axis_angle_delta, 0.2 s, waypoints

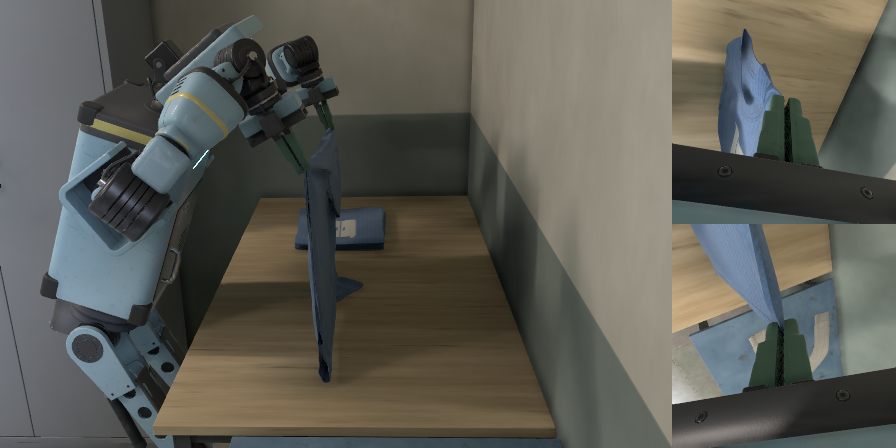R 413 -363 481, 47 0 -88, 88 -2 47, 3. L 432 298 404, 32 -1 -95, 95 -1 32, 3. Base. Camera 529 -1630 831, -4 94 -34, 100 3 -3

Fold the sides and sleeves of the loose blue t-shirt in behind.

right position: 0.0 0.0 0.0; rotation: -0.57 0.72 -0.40 0.1; gripper: 0.1
left position: 0.0 0.0 0.0; rotation: 0.74 0.54 0.40 0.1; gripper: 0.2
base: 0.0 0.0 0.0
